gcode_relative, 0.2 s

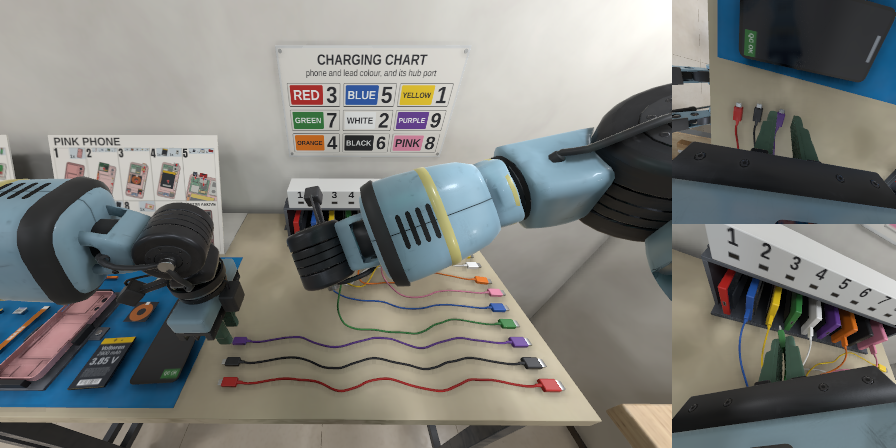R 585 -4 107, 81 -11 -57, 22 -85 48, 7. L 419 191 39, -1 0 -100, 100 2 -1, 21. Base. Head 0 37. Camera 217 0 426, 80 0 -61, 0 -100 0

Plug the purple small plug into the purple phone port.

T1 G91 G1 X8.3 Y-3.3 Z-0.2 A6.1 B2.7 C-4.0 S0.0
T2 G91 G1 X-1.8 Y-0.1 Z-0.3 A-0.1 B-0.2 C0.0 S20.7
